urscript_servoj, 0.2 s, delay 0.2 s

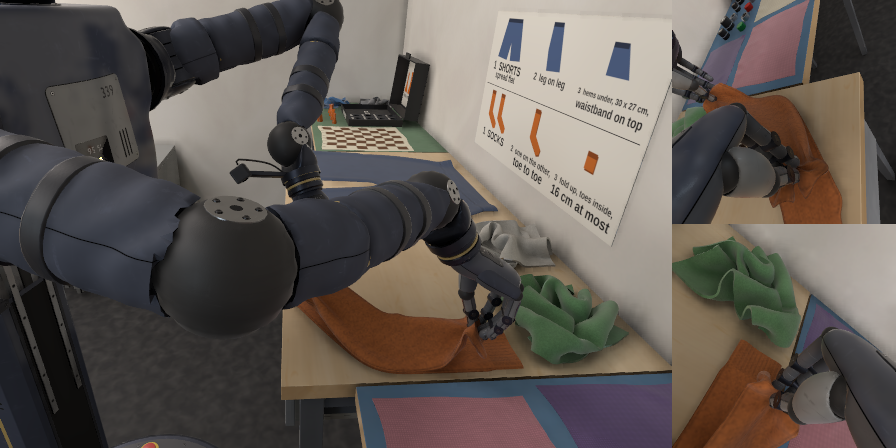R joints 80 7 -95 73 -131 62 -116, 631 70 217, 0 0 -100, 97 24 0, 0, tips 14 39 125, 19 54 126, 2 49 126, -12 46 122, -27 49 109. L joints -66 134 36 140 23 -39 85, 374 127 217, 0 0 -100, -75 66 0, 0, tips 15 -40 126, 22 -52 126, 4 -50 125, -12 -47 122, -28 -49 109. Torso joints 727. Base. Camera 511 -482 624, -16 88 -45, 98 19 4
servoj([1.3987, 0.1188, -1.6539, 1.2677, -2.2805, 1.0744, -2.0289]) # right
rq_move(255) # right
set_thumb([0.014, 0.039, 0.125]) # right
set_index([0.019, 0.054, 0.126]) # right
set_middle([0.002, 0.049, 0.126]) # right
set_ring([-0.012, 0.046, 0.122]) # right
set_little([-0.027, 0.049, 0.109]) # right
servoj([-1.1588, 2.3415, 0.6207, 2.4374, 0.4090, -0.6834, 1.4854]) # left
rq_move(255) # left
set_thumb([0.015, -0.040, 0.126]) # left
set_index([0.022, -0.052, 0.126]) # left
set_middle([0.004, -0.050, 0.125]) # left
set_ring([-0.012, -0.047, 0.122]) # left
set_little([-0.028, -0.049, 0.109]) # left
set_torso([0.727])
set_base([0.000, 0.000, 0.0000])

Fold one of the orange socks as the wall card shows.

servoj([1.3386, 0.0268, -1.6789, 1.1260, -2.3205, 1.0083, -2.0278]) # right
set_thumb([0.019, 0.073, 0.109]) # right
set_index([0.020, 0.035, 0.118]) # right
set_middle([0.005, 0.040, 0.121]) # right
servoj([-1.1599, 2.4024, 0.4430, 2.3663, 0.1225, -0.6039, 1.7214]) # left
set_thumb([0.019, -0.074, 0.110]) # left
set_index([0.019, -0.033, 0.118]) # left
set_middle([0.005, -0.042, 0.121]) # left
set_ring([-0.012, -0.048, 0.122]) # left
set_torso([0.726])
